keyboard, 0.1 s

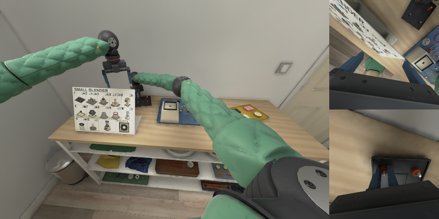R -252 567 906, 0 100 0, 91 0 42, 18. L -261 275 598, 0 100 0, 91 0 42, 110. Base. Camera 595, 0 62 79, 100 0 0

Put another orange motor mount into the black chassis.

R> z15
